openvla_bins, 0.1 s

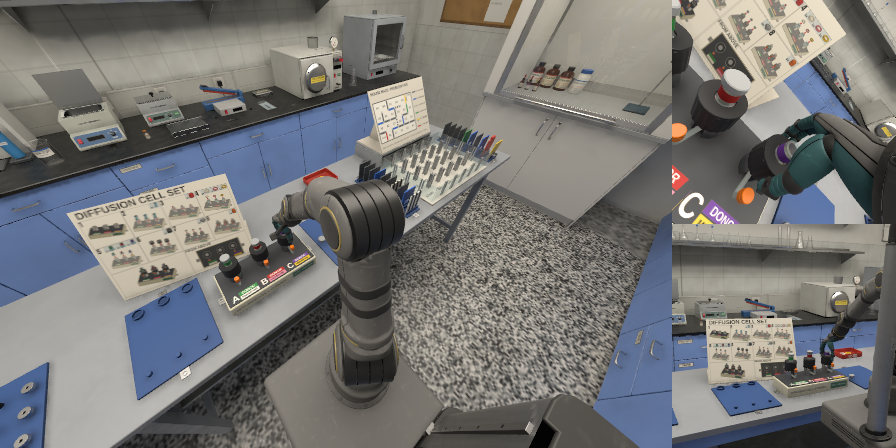R -174 34 753, 2 68 73, -64 -55 53, 59, tips 13 3 104, 18 75 105, 3 76 106. Base. Camera 697, 0 -68 -73

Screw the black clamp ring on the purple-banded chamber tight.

128 128 128 128 107 106 187 128 128 128 128 128 128 128 128 128 128 128 128
